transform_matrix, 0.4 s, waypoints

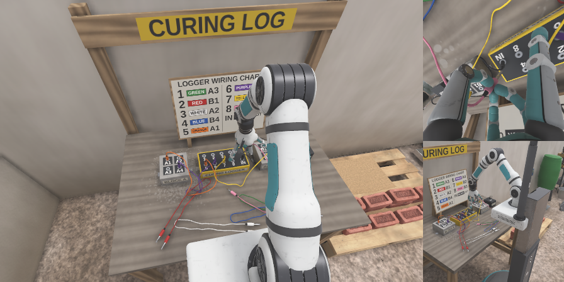R 601 -115 176, 1 -18 -98, 100 7 0, 8, tips 0 -13 133, 98 -32 141, 6 7 130, -7 11 133, -94 -30 144. Base. Camera 19 172 976, 63 -12 -76, -18 -98 0
matrix: -0.068 0.998 0.012 0.601 0.982 0.069 -0.178 -0.115 -0.178 0.000 -0.984 0.176; gripper: 0.008; thumb: 0.000 -0.013 0.133; index: 0.098 -0.032 0.141; middle: 0.006 0.007 0.130; ring: -0.007 0.011 0.133; little: -0.094 -0.030 0.144
base: 0.000 0.000 0.000

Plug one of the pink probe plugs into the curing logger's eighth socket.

matrix: -0.069 0.998 0.010 0.605 0.980 0.069 -0.188 -0.079 -0.188 -0.003 -0.982 0.127; gripper: 0.000; thumb: 0.000 -0.009 0.130; index: 0.099 -0.033 0.141; middle: 0.005 0.007 0.131; ring: -0.003 0.006 0.128
